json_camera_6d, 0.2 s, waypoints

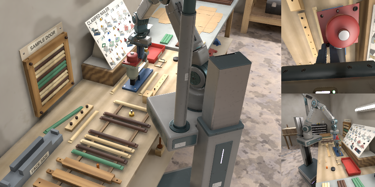R 0 -207 1948, 0 81 59, -87 -29 40, 7. Base. Camera 1179, -1 -81 -59
{"arm": {"position": [0.000, -0.207, 1.948], "rotation": [-0.497, 0.515, -0.699, -0.868, -0.290, 0.403], "gripper": 0.007}, "base": [0.000, 0.000, 0.000]}

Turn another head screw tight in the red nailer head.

{"arm": {"position": [0.001, -0.207, 1.948], "rotation": [-0.711, 0.418, -0.566, -0.704, -0.418, 0.575], "gripper": 0.000}, "base": [0.000, 0.000, 0.000]}
